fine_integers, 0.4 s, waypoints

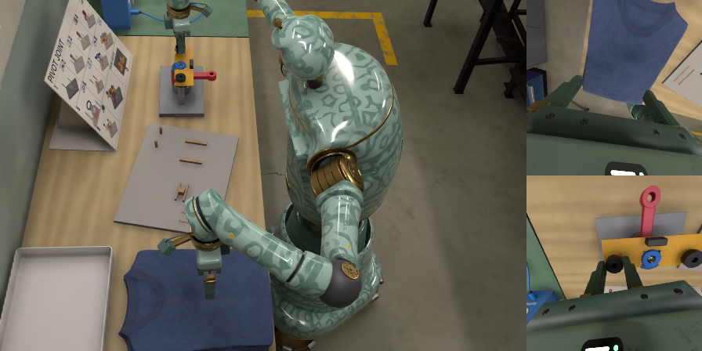R 440 -447 941, 0 -1 -100, -10 100 -1, 30. L 438 414 1025, 0 0 -100, 0 -100 0, 110. Base. Camera 500 1082 2164, -15 -62 -77, -99 15 7
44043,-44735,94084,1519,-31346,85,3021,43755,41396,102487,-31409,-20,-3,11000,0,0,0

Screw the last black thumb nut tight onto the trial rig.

44039,-44536,94034,3986,-31130,91,4521,43772,41503,102436,-31420,-20,-10,11000,-1,-7,3
